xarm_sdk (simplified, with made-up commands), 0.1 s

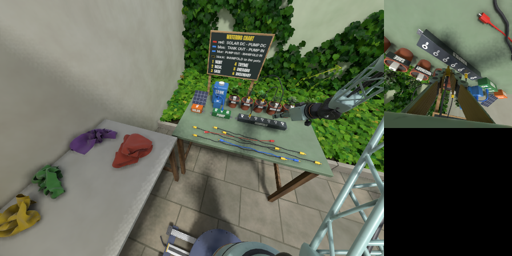R 950 -143 143, 59 35 -72, -57 82 -6, 15. Base. Camera 56 235 782, 65 22 -73, 31 -95 0
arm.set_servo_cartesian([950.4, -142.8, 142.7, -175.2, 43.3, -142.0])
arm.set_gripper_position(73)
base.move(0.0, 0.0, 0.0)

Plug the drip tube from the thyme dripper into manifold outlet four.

arm.set_servo_cartesian([978.2, -147.3, 125.7, -178.9, 52.4, -148.3])
arm.set_gripper_position(0)
base.move(0.0, -0.2, 0.0)
